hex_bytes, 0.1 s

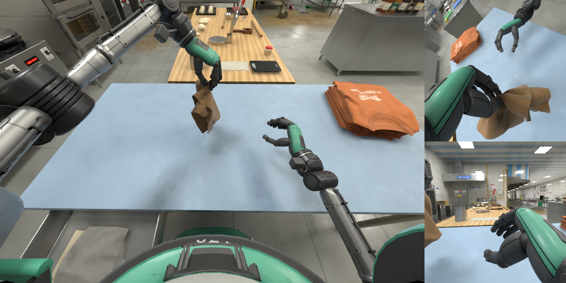R 210 393 352, -53 51 67, 35 -59 73, 37, tips 15 21 125, 21 73 126, 4 73 126, -12 73 122, -28 75 109. L -15 273 452, 0 100 0, -99 1 13, 1, tips 16 -43 123, 21 -59 125, 4 -57 125, -13 -53 122, -28 -54 109. Base. Head 0 48. Camera 1333, 0 80 61, 100 0 0

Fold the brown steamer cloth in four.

82D7CF8498058328A89E18008008008008008008008008008008008008008008007E98117DC800800800FFF800800800800800800800800800800800800800800800800800800800800
